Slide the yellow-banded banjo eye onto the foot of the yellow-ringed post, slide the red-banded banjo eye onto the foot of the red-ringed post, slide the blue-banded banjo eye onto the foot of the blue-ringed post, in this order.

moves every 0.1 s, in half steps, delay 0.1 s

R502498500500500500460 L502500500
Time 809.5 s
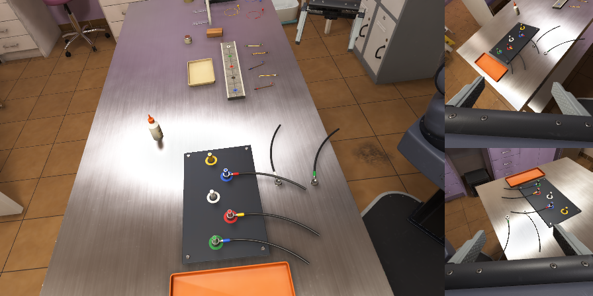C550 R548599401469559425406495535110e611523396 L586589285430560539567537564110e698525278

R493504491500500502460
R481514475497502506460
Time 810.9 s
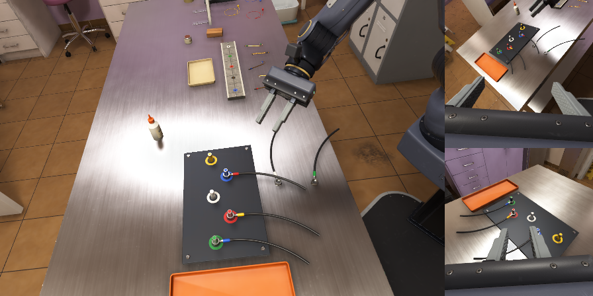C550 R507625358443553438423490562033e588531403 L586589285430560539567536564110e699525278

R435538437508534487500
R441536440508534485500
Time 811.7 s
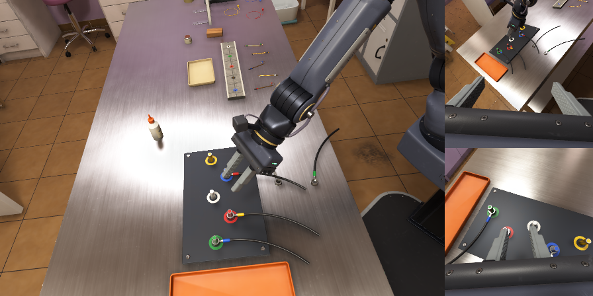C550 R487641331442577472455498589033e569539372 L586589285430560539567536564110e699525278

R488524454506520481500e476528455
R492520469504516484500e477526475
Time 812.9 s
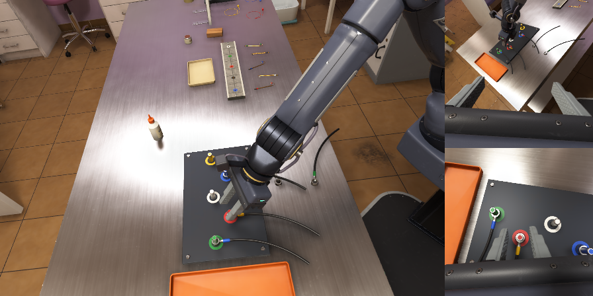C550 R485654324449584481466500594033e561548363 L586589285430560539567536564110e699525278

R502530502e488516480
R502522502e492514485
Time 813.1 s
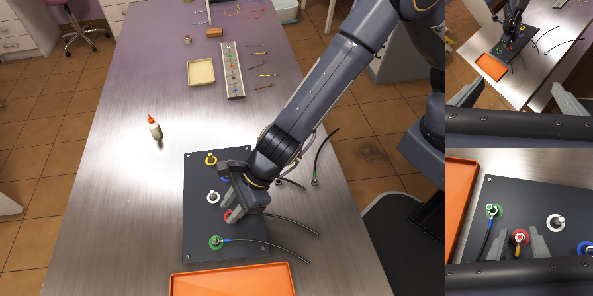C550 R485657324449584481466500594033e560550361 L586589285430560539567536564110e699525278

R502516500e495510489
Re497508494
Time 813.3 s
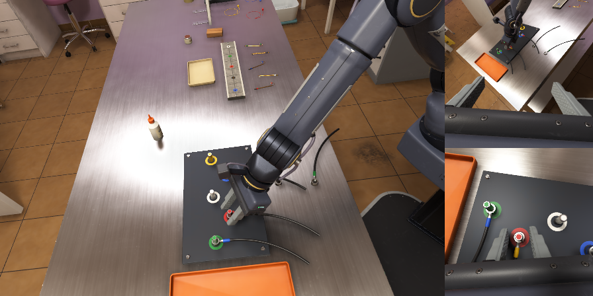C550 R485660324449584481466500594033e560551360 L586589285430560539567536564110e699525278

R502500500
hold
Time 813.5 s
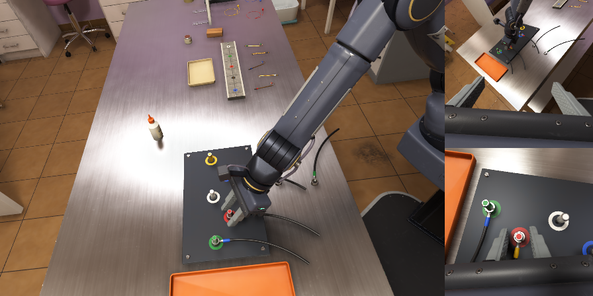C550 R485660324449584481466500594033e560551359 L586589285430560539567536564110e699525278

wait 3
R504496501
hold
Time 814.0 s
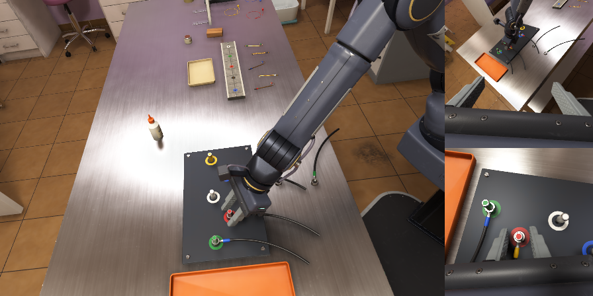C550 R485660324449584481466500594033e560551359 L586589285430560539567536564110e699525278

hold
hold
R500498500500500502466
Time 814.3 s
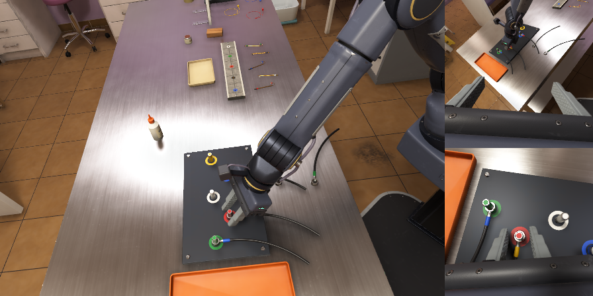C550 R485660324449584481466500594033e560551359 L586589285430560539567536564110e699525278

hold
R502500502
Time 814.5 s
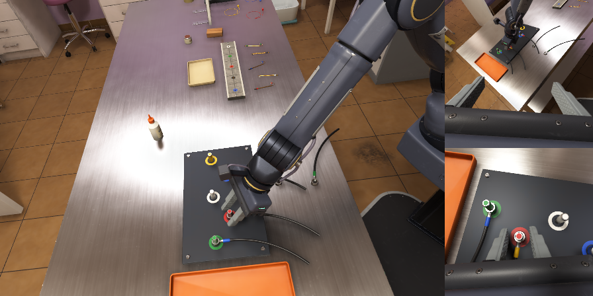C550 R485660323449584481466500594033e560551359 L586589285430560539567536564110e699525278

R502498502
R502490500
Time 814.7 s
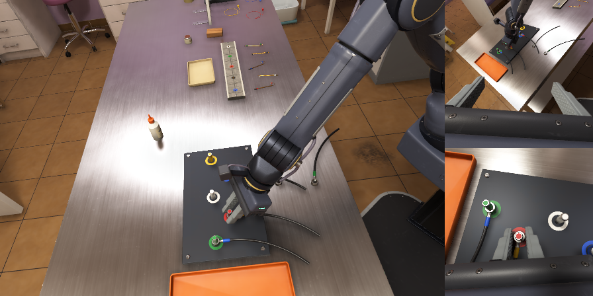C550 R485660324449584481466500594019e560551359 L586589285430560539567536564110e699525278

R502480500
R502470500
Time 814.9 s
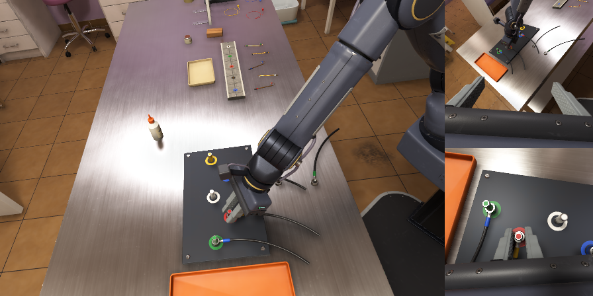C550 R485658324449584481466500594018e561550360 L586589285430560539567536564110e699525278

R502464500
R502460500
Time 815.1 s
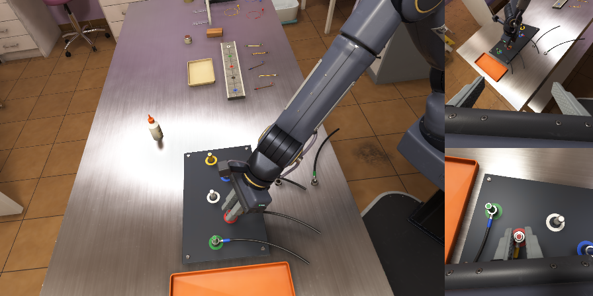C550 R485654324449584481466500594018e562548362 L586589285430560539567536564110e699525278

R502460502
R495464520
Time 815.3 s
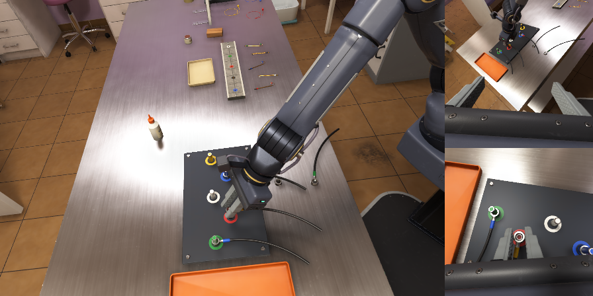C550 R485650324448584481466500594018e563546364 L586589285430560539567536564110e699525278

R489470543
R481478568
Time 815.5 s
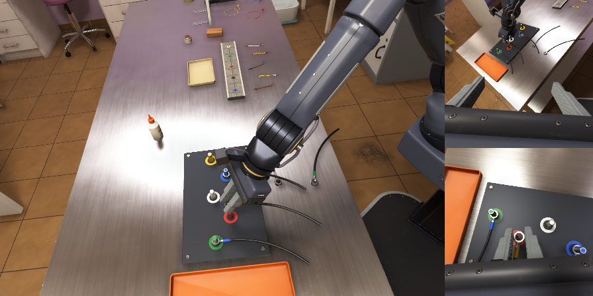C550 R484647328448584481466500594018e563545369 L586589285430560539567536564110e699525278

R475486584
R473492589
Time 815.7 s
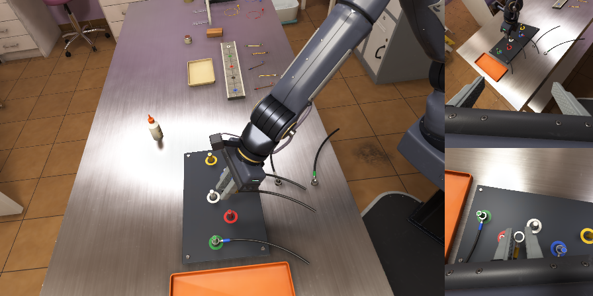C550 R481645337449584481466500594018e562545377 L586589285430560539567536564110e699525278

R473496589e488514579
R475500586e491518573
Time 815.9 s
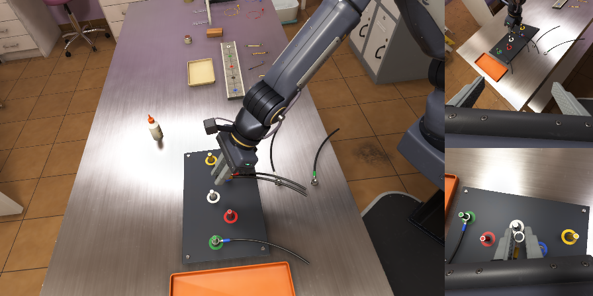C550 R478645346449584481466500594018e561546386 L586589285430560539567536564110e699525278

R478504580e492518562
R481506568e493522558
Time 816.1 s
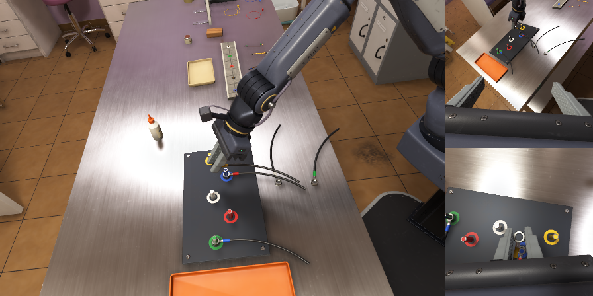C550 R475646355449584481466500594018e561548393 L586589285430560539567536564110e699525278

R483508558e492522549
R488512547e493520535
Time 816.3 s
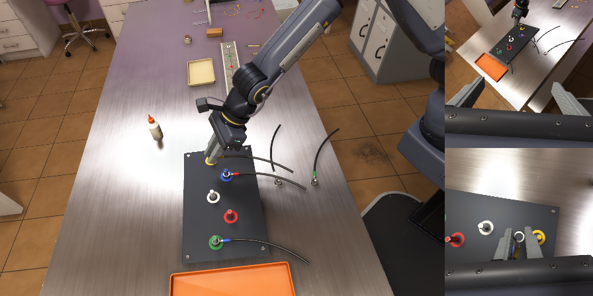C550 R473647362449584481466500594018e560550399 L586589285430560539567536564110e699525278

R491512537500502500500e493518523
R495514526
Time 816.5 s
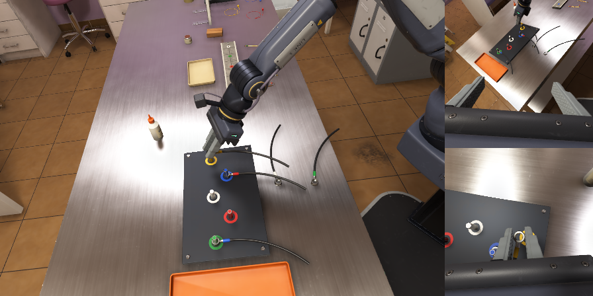C550 R472649366449584481466500594018e560552401 L586589285430560539567536564110e699525278

R498512514
R499506504
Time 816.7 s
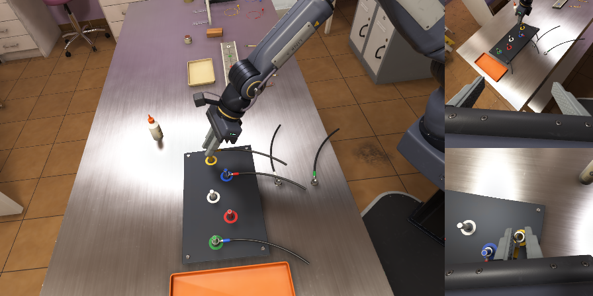C550 R471650368449584481466500594018e559553402 L586589285430560539567536564110e699525278

hold
hold
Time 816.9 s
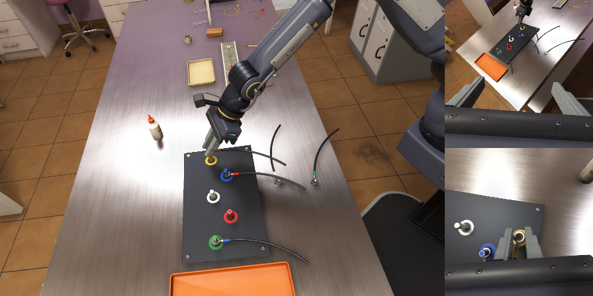C550 R471651368449584482466500594018e559553402 L586589285430560539567536564110e699525278

R504498501
hold
R504500501
R504504501
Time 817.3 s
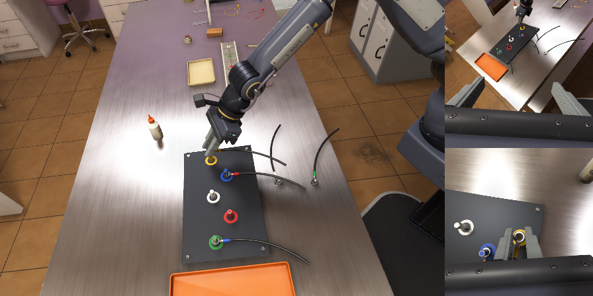C550 R471651368449584482466500594018e559553402 L586589285430560539567536564110e699525278

R502506498
R502504498
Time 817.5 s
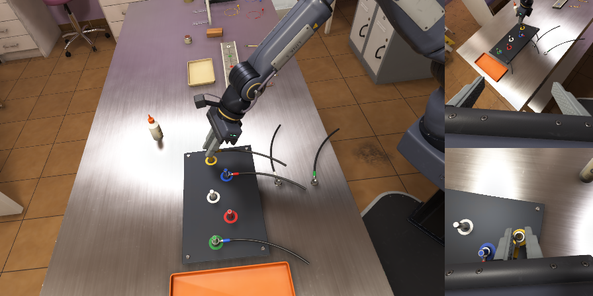C550 R472652368449584482466500594018e558554402 L586589285430560539567536564110e699525278

R502502500
R502504500
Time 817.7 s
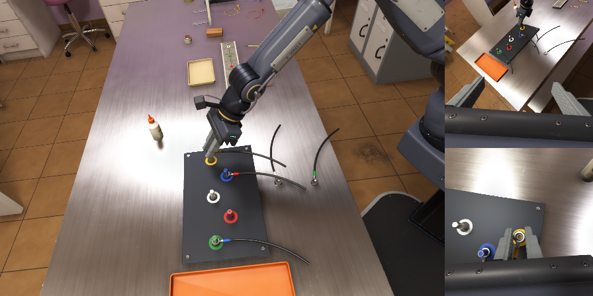C550 R471652368449584482466500594018e558554402 L586589285430560539567536564110e699525278

R502506500
R504510501
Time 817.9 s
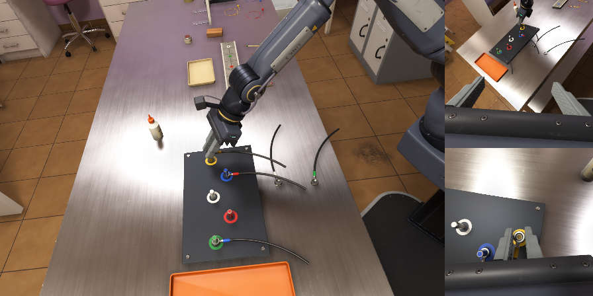C550 R471653368448584482467500594018e558554402 L586589285430560539567536564110e699525278

R504510501
R504510501
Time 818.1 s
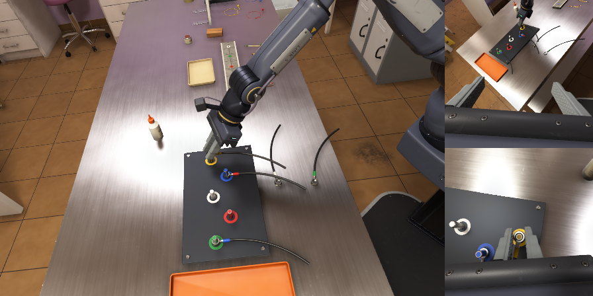C550 R471654368448584481466500594018e557555402 L586589285430560539567536564110e699525278

R504510499
R504508499
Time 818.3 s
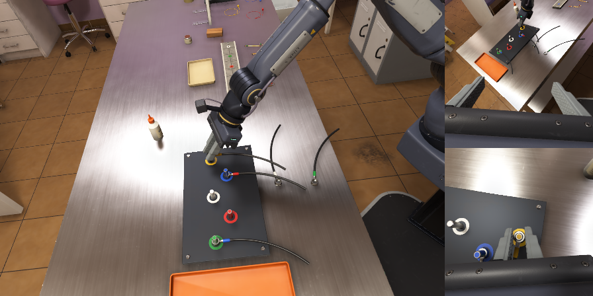C550 R471656368448584482467500594018e557555401 L586589285430560539567536564110e699525278

R504508501
R504510501
